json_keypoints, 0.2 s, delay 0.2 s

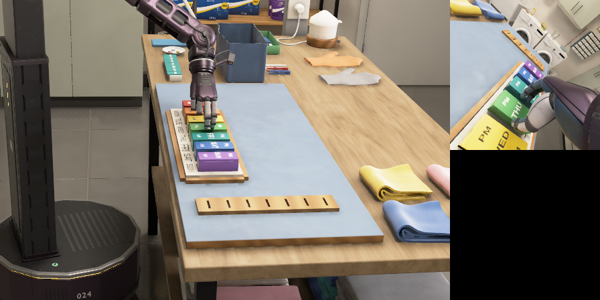R 216 -711 85, 0 0 -100, -26 -97 0, 40, tips 12 13 105, 20 65 105, 5 66 105, -8 34 52, -18 33 47. Base. Camera -461 -2286 773, 38 83 -41, 92 -40 5
{"arm": {"points": [215.1, -711.4, 204.5, 223.4, -682.0, 84.6, 207.6, -740.2, 84.5], "thumb": [12.2, 12.6, 104.6], "index": [19.8, 65.0, 105.4], "middle": [4.9, 66.1, 104.9], "ring": [-8.4, 33.8, 52.2], "little": [-17.8, 32.6, 47.1]}, "base": [0.0, 0.0, 0.000]}

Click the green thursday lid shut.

{"arm": {"points": [214.9, -711.4, 204.4, 220.3, -692.9, 84.5, 210.4, -729.4, 84.3], "thumb": [12.8, 25.1, 104.7], "index": [19.9, 53.1, 105.5], "middle": [5.0, 53.6, 105.0], "ring": [-8.5, 33.5, 55.2], "little": [-17.5, 32.9, 49.7]}, "base": [0.0, 0.1, 0.000]}
